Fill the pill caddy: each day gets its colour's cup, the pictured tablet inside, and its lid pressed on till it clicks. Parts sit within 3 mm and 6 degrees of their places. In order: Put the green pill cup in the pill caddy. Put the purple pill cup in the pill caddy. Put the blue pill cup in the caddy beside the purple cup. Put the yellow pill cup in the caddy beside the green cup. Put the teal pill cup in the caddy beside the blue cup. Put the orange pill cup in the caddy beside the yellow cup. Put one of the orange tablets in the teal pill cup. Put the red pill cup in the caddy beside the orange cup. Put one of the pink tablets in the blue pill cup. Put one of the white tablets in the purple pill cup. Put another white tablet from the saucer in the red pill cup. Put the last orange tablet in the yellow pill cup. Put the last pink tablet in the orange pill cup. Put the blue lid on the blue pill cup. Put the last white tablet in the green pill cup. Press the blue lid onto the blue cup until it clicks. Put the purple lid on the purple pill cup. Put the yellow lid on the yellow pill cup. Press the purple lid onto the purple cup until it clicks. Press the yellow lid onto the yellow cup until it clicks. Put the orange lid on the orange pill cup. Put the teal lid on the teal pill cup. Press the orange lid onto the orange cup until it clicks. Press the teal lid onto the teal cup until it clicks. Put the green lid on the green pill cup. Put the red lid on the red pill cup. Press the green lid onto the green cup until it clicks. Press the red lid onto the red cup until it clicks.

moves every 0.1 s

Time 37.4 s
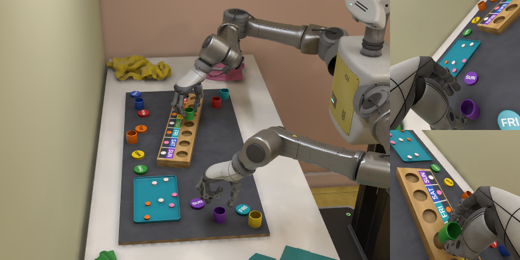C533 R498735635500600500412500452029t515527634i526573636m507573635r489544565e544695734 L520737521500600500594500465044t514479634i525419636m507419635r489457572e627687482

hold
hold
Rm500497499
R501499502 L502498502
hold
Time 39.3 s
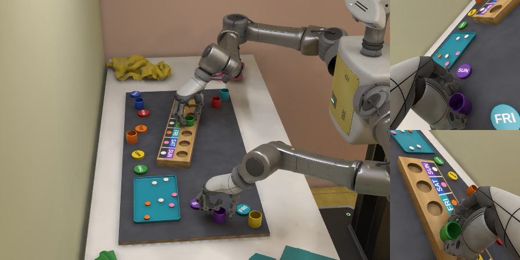C533 R498744636500600500412500452029t515527634i526573636m507573635r489544565e544700735 L520748521500600500594500465044t514479634i525419636m507419635r489457572e627690482

R501500501t501503499i499498499m500498499 L501500501t500498500i500502500m500502500
R501501501t500501500i500499500m500499500 Lt501495500i500505500m500505500
Rt500500501i500501500m500501500 Lt501492500i500508500m500508500
Rt500499500 Li500505500m500505500
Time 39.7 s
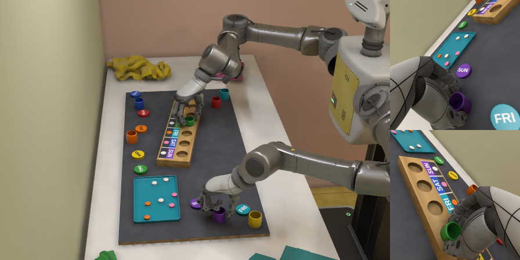C533 R498744636500600500412500452031t514526635i526573636m507573635r489544565e544701735 L520748521500600500594500465032t515473634i525425636m507426635r489457572e627691482

Ri500501500m500501500 Li500505500m500505500
R501497501t500499499i500501500m500502500 Lt500499500i500501500m500501500
R501490501t500497500i500503500m500503500 Lt500496499i500503499m500502499r500500498
R500482502t499495500i500507500m500507500r500500502 L501498501t500496499i500502499m500501499r500500497
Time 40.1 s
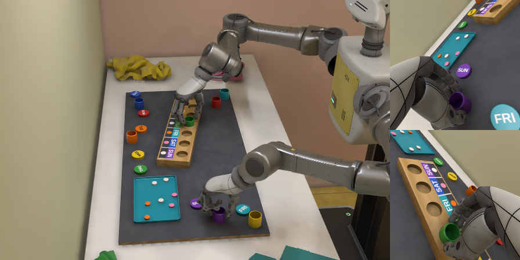C533 R498742636500600500412500452036t514524634i526576636m507576635r489544565e544700735 L520748521500600500594500465030t515473634i526427635m507427635r489457571e627691482

R494481506t499496500r500499504 L501491501t500494499i500504499m500503499r500500497
R487485512r500499504 L501484502t500495499r500500497
R478492520r500499503 L497484510r500500497
R472497526r500500502 L493488521r500499497
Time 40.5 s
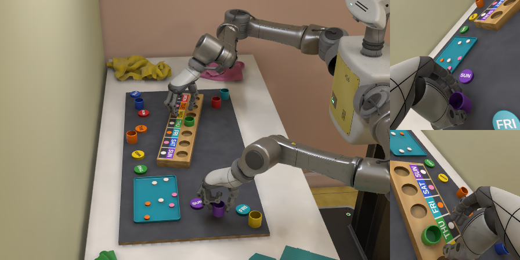C533 R491737641500600500412500452044t514521634i526581636m507581635r489543570e545696737 L519743524499600500594501465029t515473634i526427635m507428635r489456567e626690482

R469499528 L488493534
R468499527500499501500r500500501 L484497542
R468499527e503496505 L482499547500501500500
R469499527 L482499548e458519512
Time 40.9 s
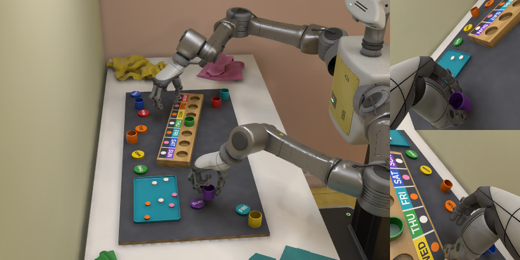C533 R478737652500600500413500451044t514520634i526581636m507581635r489543571e547696740 L512742541500600500594500465029t515473634i526427635m507428635r489456565e613697484

R470498528 L482497548
R470499528 L483496548
R469500528 L483494547500501500500
R469499527 L482491547
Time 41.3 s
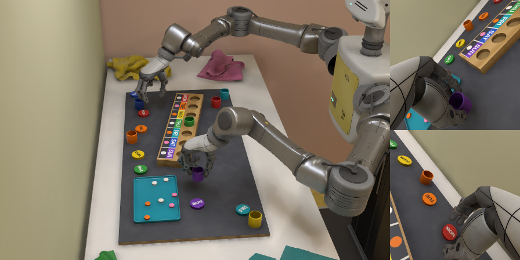C533 R464737664500600500413500451044t514520634i526581636m507581635r489543571e548695741 L504740561500600500593500464029t515473634i526427635m507428635r489456565e596703491

R469499527500499500500 L482489547
R471499526 L483489547
R476498521500500501500 L482488547
R483498515 L483488546500501501500
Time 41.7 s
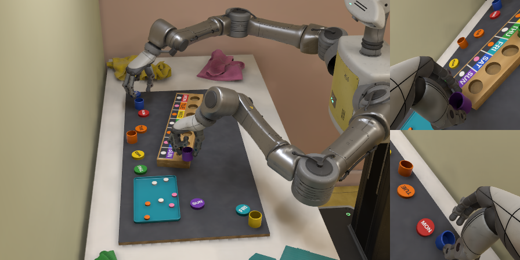C533 R453737674500600500413500450044t514520634i526581636m507581635r489543571e546695739 L496736580500600500593500464029t515473634i526427635m507428635r489456565e578706503

R492499508 L487491537
R498499503 L491496527
L496499514
hold
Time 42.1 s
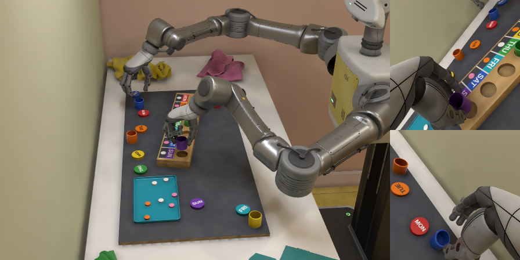C533 R451737675500600500413500451044t514520634i526581636m507581635r489543571e546695738 L493735590500600500593500463029t515473634i526427635m507428635r489456565e569706512

L501499500
hold
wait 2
L501499499
R502498499 L501499498
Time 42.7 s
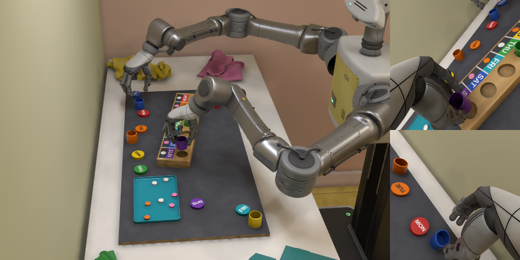C533 R451737675500600500413500451044t514520634i526581636m507581635r489543571e546695738 L493735590500600500593500463029t515473634i526427635m507428635r489456565e569707512

hold
hold
hold
R501511500 L501507500
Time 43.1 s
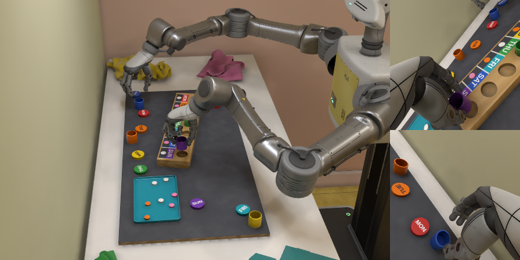C533 R451737675500600500413500451044t514520634i526581636m507581635r489543571e546695738 L493735590500600500593500463029t515473634i526427635m507428635r489456565e570707512

R501522500 L502514500e501507500
R501525500 L501515501e501507500
R501518500 L501510500
R501512500 L502507500
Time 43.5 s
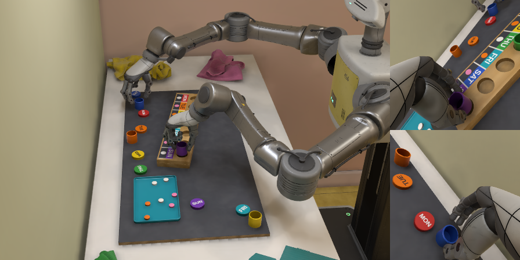C533 R451746675500600500413500451044t514520634i526581636m507581635r489543571e546700738 L493740590500600500593500463029t515473634i526427635m507428635r489456565e570709511

R501507499 L501505500
L501506500
L501506500
hold
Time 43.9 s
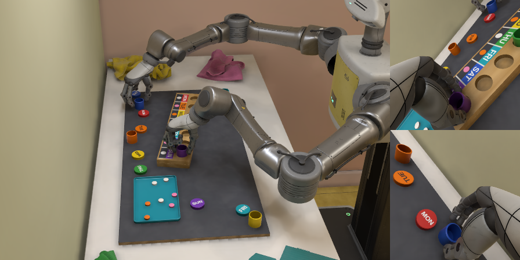C533 R451748675500600500413500451044t514520634i526581636m507581635r489543571e546701738 L493743590500600500593500463029t515473634i526427635m507428635r489456565e571711511

L501500500
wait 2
R501500501t500503500i499496500m500496500 L501500500t501497500i499501500m500501500
Rt501506500i499492500m500493500 Lt500499500i500501500m500501500
Rt501509500i500490500m500490500 Lt500501500i500499500m500499500
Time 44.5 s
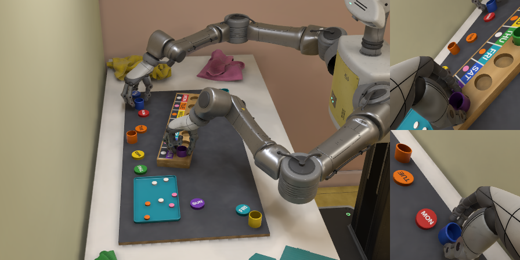C533 R451748675500600500413500451038t514523634i525577636m507577635r489543571e546701738 L493744590500600500593500463030t515473634i526427635m507427635r489456565e571711511

Rt501509500i500494500m500495500
Rt500499500i500496500m500495500 Lt500501500i500499500m500498500
Rt500502499i499497499m500498499r500500499 L501498500t500501500i500498500
Rt500503499r500500497 L501490500t499505500i500495500m500495500
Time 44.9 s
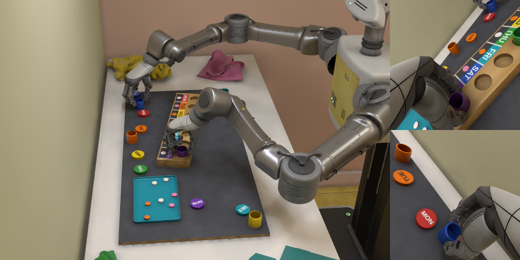C533 R451748675500600500413500451031t514525634i526571636m507572636r489543571e546701738 L493744590500600500593500463033t514474634i526426635m507426635r489456565e571711511

R502498500t501507499i500497499m500498499 L502482499i500494500m500494500r500501503
R502492500r500500497 L508481492r500501504
R502485498r500501497 L514486481r500501504
R507483490 L523492469m500499500r500500503
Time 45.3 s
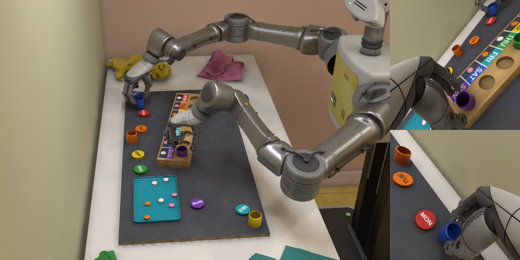C533 R451745675500600500413500451030t515526634i526571635m507572635r489544567e546700738 L496737586499600500593500463043t514479634i526420635m507420635r489457569e573707508

R514487479 L528497460
R522492467 L532499457500499499500
R528497457e495499490 L532499456r500500501
R531499454e494498487 L532499457
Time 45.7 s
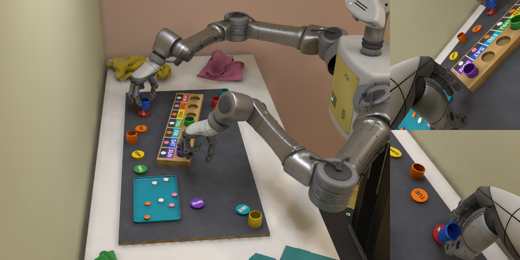C533 R459742662499600500413499451030t515526634i526571635m507572635r489544566e545699737 L508737569499600500593500464044t514479634i526420635m507419635r489457571e590704494

R531498453500501499500 L532500457e550482473
R531491453 L531500457
R531485453 L531498457
R531484454 L532500457
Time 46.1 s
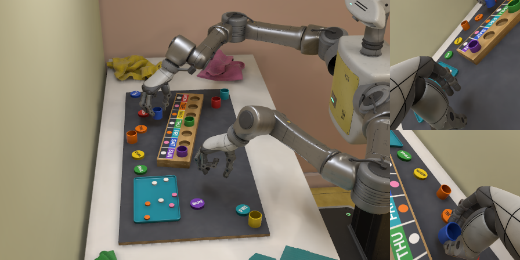C533 R472739642500600500412500452030t515526634i526571635m507572635r489544566e542697730 L520737551500600500593500464044t514479634i526420635m507419635r489457571e613695484

R531484454 L532499457500499500500
R530490454500500500500 L531499458
R530496454 L531498458
R530500454 L531499458
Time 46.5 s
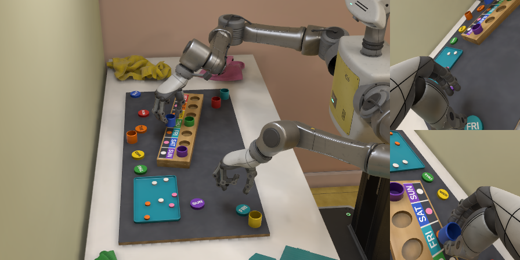C533 R484735622500600500412500452030t515526634i526571635m507572635r489544566e538695718 L533737532499600500593501465044t514479634i526420635m507419635r489457571e636679483

R530499456e493497466 L531499459500499499500
R525499464e495497471 L525498466
R518499474 L518498476
R510499487 L510498489
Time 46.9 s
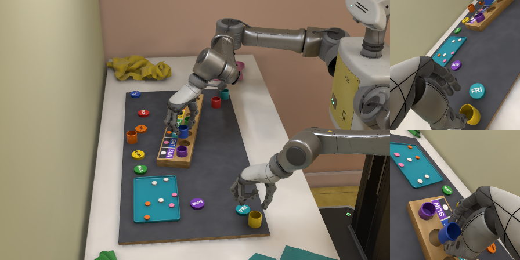C533 R494735606500600500412500452030t515526634i526571635m507572635r489544566e536694706 L543737517500600500594500465044t514479634i526420635m507419635r489457571e650665488

R503499497 L504499497
R501499501499501500500
hold
R501499501500500500500
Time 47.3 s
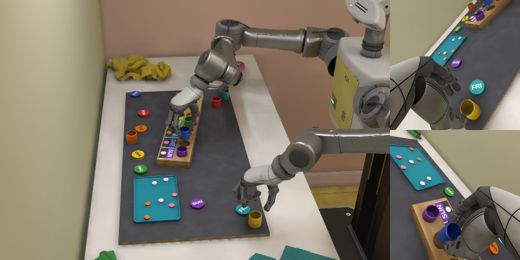C533 R495735605500600500412500453030t515526634i526571635m507572635r489544566e535695705 L544737516500600500594500465044t514479634i526420635m507419635r489457571e651664488

hold
hold
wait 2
L501499502
R501499502
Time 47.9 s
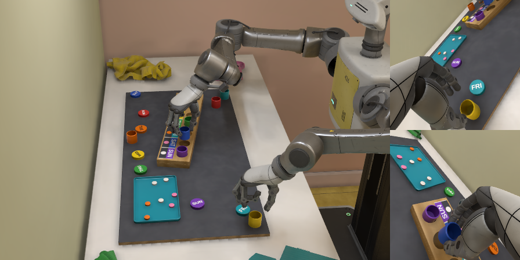C533 R495735605500600500412500452030t515526634i526571635m507572635r489544566e535694705 L544737517500600500594500465044t514479634i526420635m507419635r489457571e651664488

L501499502
hold
hold
hold
R500507501 L501511501
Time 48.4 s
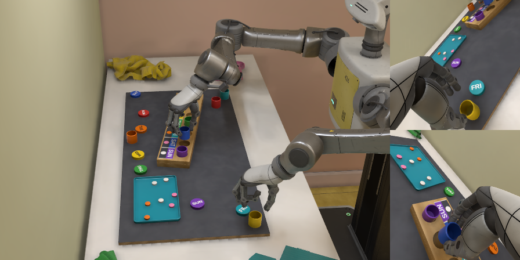C533 R495735605500600500412500452030t515526634i526571635m507572635r489544566e536695705 L544737517500600500594500465044t514479634i526420635m507419635r489457571e651664488

R500513502 L501521501
R500514502 L501524501
R501510501 L501518501
R502507501 L501512501
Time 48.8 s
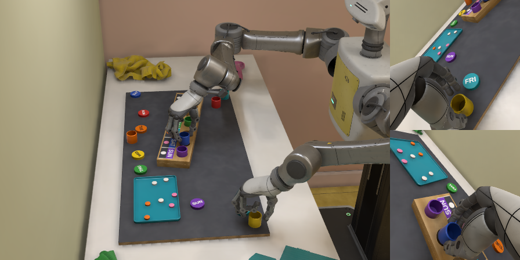C533 R494741605500600500412500452030t515526634i526571635m507572635r489544566e535698706 L544746517500600500594500465044t514479634i526420635m507419635r489457571e649667487

R501506501 L501506501
R501506502
R501506501 L501500501
R501503501 L501499501
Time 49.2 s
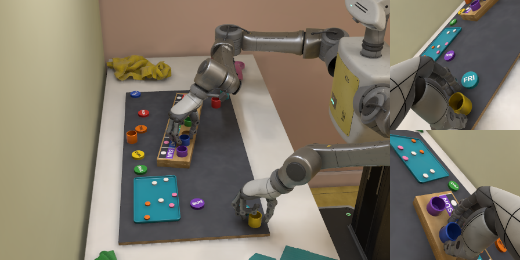C533 R495744605500600500412500452030t515526634i526571635m507572635r489544566e535700706 L544748517500600500594500465044t514479634i526420635m507419635r489457571e648668487

hold
hold
R501500501t501504500i499498500 L501499501t500497500i500502500m500502500
Rt500501500i500499500m500499500 L501500501t501494500i500506500m500505500
R501500501t500499500i500500499m500501500 Li500509500m500509500
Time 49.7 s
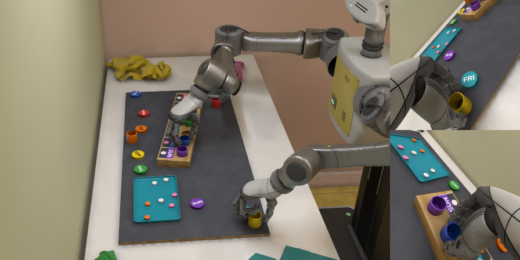C533 R495744605500600500412500452030t514526634i526572636m507572635r489544566e535700706 L544748517500600500594500465039t514477634i526422635m507421635r489457571e648668487

Ri500501500 Lt501495500i500505500m500505500
Rt500499500m500501500 Lt501495500i500506500m500505500
R501498501i500502500m500502500 Lt500498499i499502499m500501499
R501490501t500497500i500503500m500503500 Lt500496499i499503499m500502499r500500498
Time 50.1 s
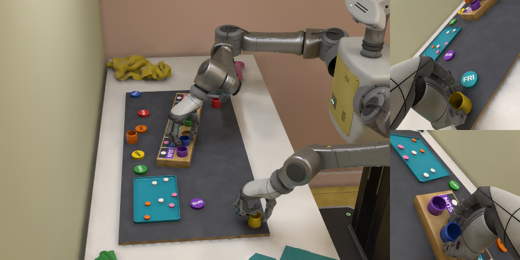C533 R495744605500600500412500452033t514524634i526573636m507574635r489544566e535700706 L544748517500600500594500465030t515474635i526428636m507427636r489457571e648668487

R501481503t499495500i500508500m500507500r500500502 L501498501t500495499i499502499r500500497
R504478509500498500500t499496500r500499504 L501491501t501494499i500503500m500503500r500500497
R508480517500496500500t500499500r500499504 L500484503t500494499r500500497
R512487528500494500500r500500503 L497483512
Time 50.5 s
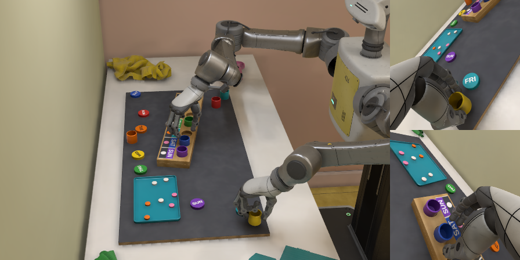C533 R496736608500600500413500450044t514520634i526581636m507581636r489543569e536696709 L544745517500600500594500465029t515473634i526428636m507427636r489457568e649667487

R515495536500492500500r500500502e508496539 L494487524t500495499m500503499r500499498
R516499540500491500500m499500500 L488493538
R517500540500491500500 L484497548
R517502539500491499500 L483501553
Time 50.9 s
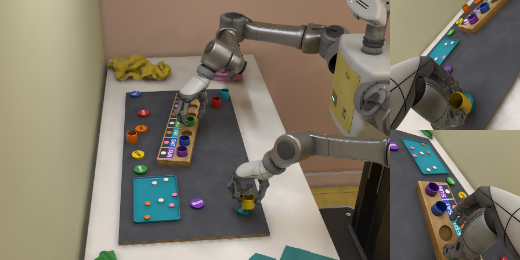C533 R502735624499600500420499440044t514521634i526581636m507581636r489543571e541695727 L539742531501600500594499465029t515473634i526428636m507428636r489456566e641674483

R516500539500491499500 L483499553500501501500
R516499540500491499500 L483499554
R517499540500491499500 L483498554e444543505
R517499540500491499500e525492538 L483499555
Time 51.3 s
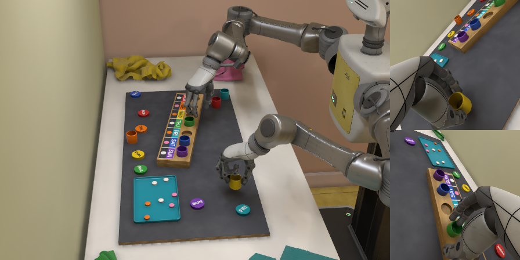C533 R509735640499600500429499430044t514521634i526581636m506581636r489543571e550695744 L532742553500600500594500465029t515473634i526428636m507428636r489456566e620694482

R517500540500491499500 L483499554
R517498540500491499500 L483498554
R517500540500491499500 L484499554500501500500
R516499539500491500500 L484497553
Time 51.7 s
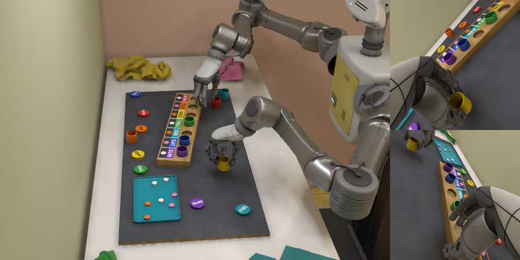C533 R516735656500600500438499421044t514521634i526581636m506581636r489543571e562691760 L525742576500600500593500464029t515473634i526428636m507428636r489456566e595706492

R517499539500491500500 L483495553
R517499539501491499500 L483494553
R517499539501491499500 L483494553
R516499538500491499500 L483494552
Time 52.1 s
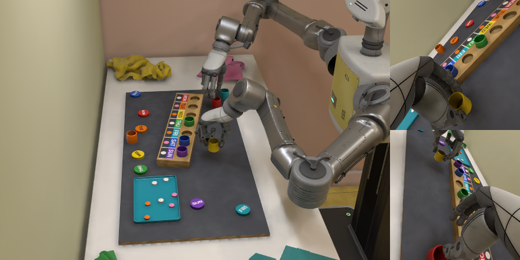C533 R523735673499600500449500414044t514521634i526581636m506581636r489543571e578687772 L517740598501600500593499464029t515473634i526428636m507428636r489456566e574711508

R516499539500491499500 L484493553
R517499538500491500500 L484490553e464494545
R516499537500492500500 L483486552e467490547
R513502530500493499500 L483483551501501501500
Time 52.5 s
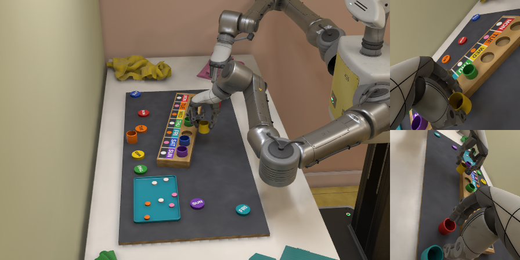C533 R529735689499600500461499408044t514521634i526581636m506581636r489543571e594681780 L510736621501600500593499464029t515473634i526428636m507428636r489456566e558709528

R510504522501495499500 L483484552
R505503511 L483491552
L484499550
L487505540
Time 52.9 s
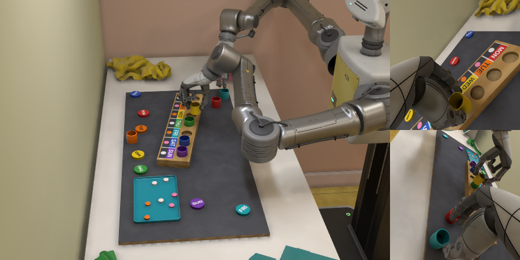C533 R532737695500600500465500406044t514521634i526581636m506581636r489543571e599679782 L503733643501600500593499463029t515473634i526428636m507428636r489456566e548706550

L490507528
L495505514
R502499499
hold
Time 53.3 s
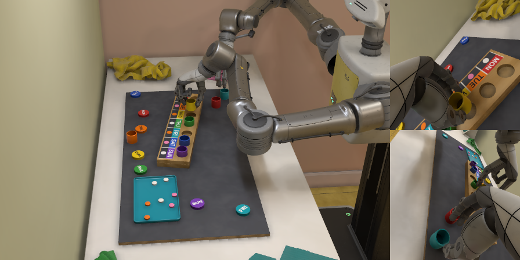C533 R532737695500600500465500406044t514521634i526581636m506581636r489543571e599679782 L500735651500600500593500463029t515473634i526428636m507428636r489456566e546707557

hold
hold
hold
R501499498 L501499498
R501499497 L501498497
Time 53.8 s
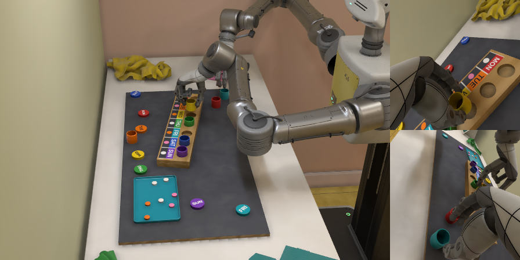C533 R532737695500600500465500406044t514521634i526581636m506581636r489543571e599679782 L500735651500600500593500463029t515473634i526428636m507428636r489456566e546707557

hold
L501499498
hold
hold
R501511499 L501507500
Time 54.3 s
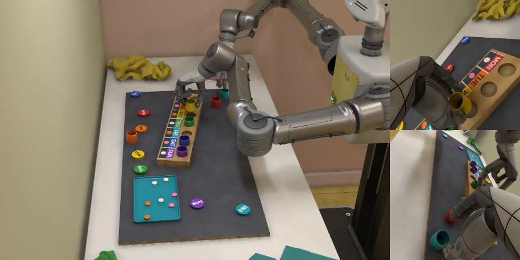C533 R532737694500600500465500406044t514521634i526581636m506581636r489543571e599679782 L500735650500600500593500463029t515473634i526428636m507428636r489456566e547707556

R501521499 L501514500
R501523499 L501514500
R501519500 L501510499
R502512499 L502507499
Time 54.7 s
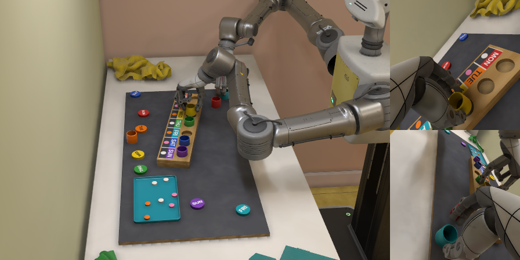C533 R532746694500600500465500406044t514521634i526581636m506581636r489543571e598683782 L500740650500600500593500463029t515473634i526428636m507428636r489456566e547711556

R502507499 L502506499
L501506499e500500500
R501500499 L501506499
hold
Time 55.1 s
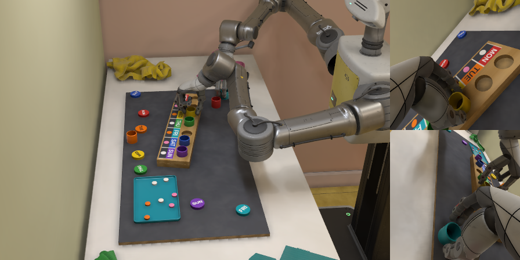C533 R532748694500600500465500406044t514521634i526581636m506581636r489543571e598683782 L500743650500600500593500463029t515473634i526428636m507428636r489456566e547711556

Lt500495499r500500499
Lt500495499
Lt500495499
Rt500502500i500497500m500498500 Lt500496499m500502499
Rt501506500i500494500m500494500 L501500499t500499500i500501500m500501500
R501500499t501509500i500491500m500491500 Lt500501500i500499500m500499500
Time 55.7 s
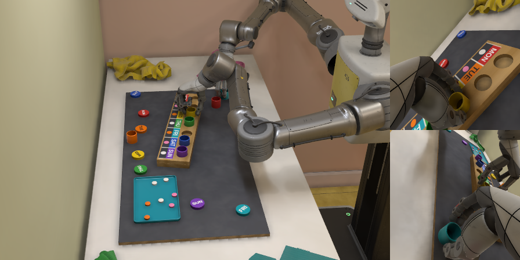C533 R532748694500600500465500406039t514523634i526578636m506578636r489543571e598683782 L500744650500600500593500463030t515474634i526428636m507428635r489456565e547712556

Rt501505500i500494500m500495500 L501500499
Rt501504500i500494500m500494500 Lt500501500i500499500m500499500
Rt500503499i499498499m500499499 Lt500501500i500498500m500499500
Rt500505499i499498499m500499499r500500497 L501498499t500503500i500497500m500497500
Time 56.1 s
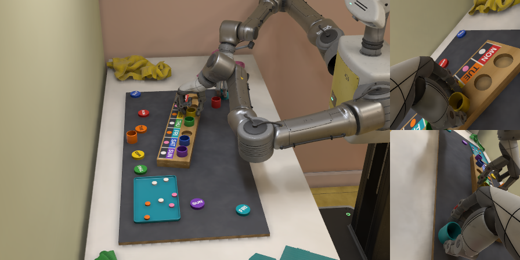C533 R532748694500600500465500406029t515527635i526573636m506572636r489543571e598684782 L500744650500600500593500463033t514475634i526427636m507426636r489456565e547712556

L501490499t499506500i500492500m500493500r500500502
R501498500t500506499i500496500m500497500r500500497 L500481498t499504500r500501504
R501491500t500505499r500501497 L498475488t500502500r500501505
R500483498 L495475476
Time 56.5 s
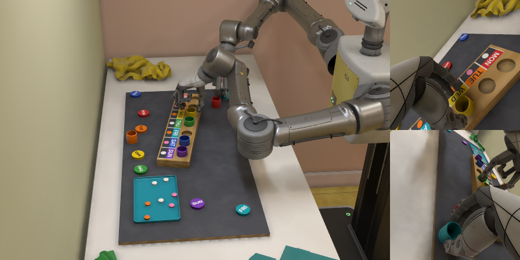C533 R532747695500600500465500406029t515528634i526573636m506572636r489544567e598683782 L499738649500600500593500463045t514480634i526419636m507420636r489457569e547708555

R497472490500502500500 L492483460r500500502
R493466482500504500500e486493493 L489493450
R488470471500507500500 L487499444i499501500r500500501
R484480464500510500500 L486499443499499500500
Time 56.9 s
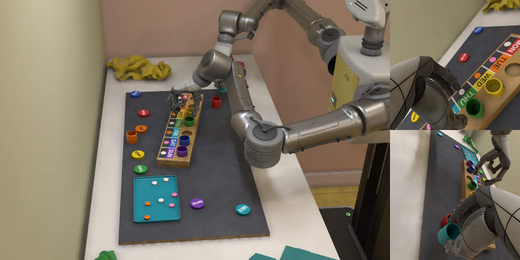C533 R529735688500600500460500409028t515527634i526572636m506572636r489544566e593681779 L494734630500600501593501463045t514480634i526419636m507419636r489457571e552707540

R483489461500511500500 L487500444
R483493460500511500500 L487499445
R483496460500511501500 L487499445e519498468
R483498459500511501500 L487498444e520496469
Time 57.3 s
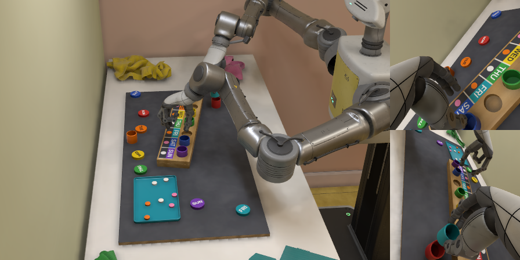C533 R521732672501600501445501416028t515527634i526572636m506572636r489544566e576685771 L488734607500600500593500464044t514480634i525420636m507419636r489457571e559707525

R483500460499511501500 L487499444e519498473
R482500460499511501500 L487500445e518497476
R483499461500511501500 L487499445500499500500
R483500461500511501500 L487499445
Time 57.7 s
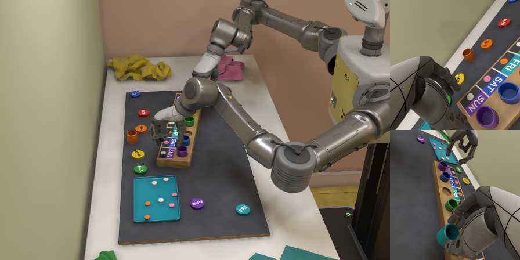C533 R513732655501600500433501426028t515527634i526572636m506572636r489544566e560690757 L482734584500600500593500464044t514480634i525420636m507419636r489457571e568705514

R483499460500511501500 L487498445
R483500460500511500500 L487499445
R482500461500510501500e473504456 L487499445
R482501462500510501500e477501458 L487499446
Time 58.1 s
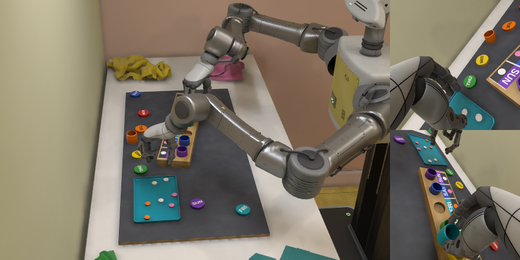C533 R505732638501600500422501438028t515527634i526572636m506572636r489544566e547692740 L476734560500600500593500464044t514480634i525420636m507419636r489457571e574704507

R483502462500511501500 L487498446500499500500
R484505463500511501500 L488499448
R486507469500509501500 L490499457
R490507478500506501500 L493499469
